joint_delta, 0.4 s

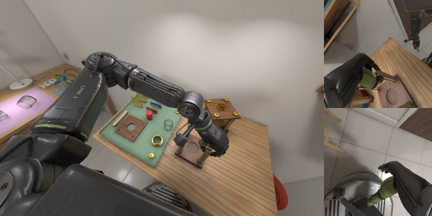R joints -35 14 -4 41 -93 8 -133, -63 -312 445, 37 52 -77, -37 -67 -64, 96, tips 15 -12 123, 21 106 124, 4 106 125, -13 107 122, -28 104 102. L joints 97 19 -100 117 94 -40 -9, 295 -94 1007, 4 -6 -100, 24 97 -5, 6, tips 15 -31 124, 16 -59 126, 6 -45 63, -11 -43 56, -22 -42 51. Torso joints 456. Base. Head 19 48. Camera 95 24 1424, 63 22 -74, 32 -95 0

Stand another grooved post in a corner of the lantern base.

R500500500500499500501500i500500500r500500500 L494495478497481519504494t506466485i507533483m500500500r500500500l500500500 B500500500
